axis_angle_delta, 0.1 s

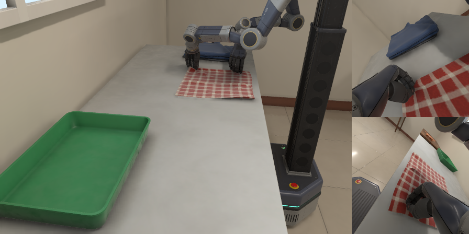R 250 -39 15, 0 0 -100, 13 99 0, 0, tips 15 48 121, 21 56 125, 4 54 124, -12 53 122, -28 55 109. L 478 -42 15, -6 -1 -100, -11 99 -1, 0, tips 15 -44 122, 21 -57 125, 4 -54 123, -13 -53 122, -28 -54 109. Base. Camera 341 1494 531, 14 -87 -47, -99 -16 0

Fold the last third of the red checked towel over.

right position: 0.0 -0.1 0.5; rotation: 0.98 0.19 -0.07 0.6; thumb: 0.2 0.8 -0.3; index: -0.1 -0.7 -0.3; middle: 0.1 -0.2 -0.1; ring: 0.0 -0.2 0.0; little: 0.1 -0.1 0.0
left position: 0.0 0.0 0.4; rotation: 0.92 -0.13 -0.37 0.1; thumb: 0.2 -0.9 -0.4; index: -0.1 0.8 -0.3; middle: 0.0 0.1 -0.1; ring: 0.0 0.0 0.0; little: 0.0 0.0 0.0
base: 0.0 0.0 0.0
